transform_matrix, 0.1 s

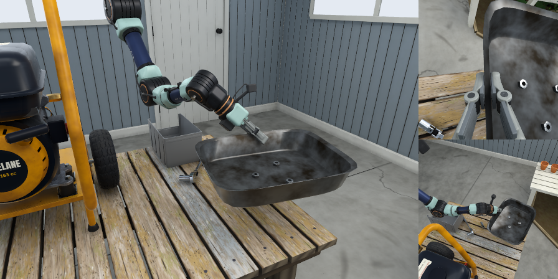R 594 248 198, 35 66 -67, 93 -17 32, 6. Base. Camera 1264 -236 563, -83 39 -41, 43 90 -1
matrix: -0.097 0.932 0.348 0.594 0.736 -0.168 0.656 0.248 0.670 0.320 -0.670 0.198; gripper: 0.006
base: 0.000 0.000 0.000

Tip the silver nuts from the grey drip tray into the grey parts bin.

matrix: -0.116 0.926 0.360 0.595 0.736 -0.163 0.656 0.249 0.666 0.341 -0.663 0.211; gripper: 0.000
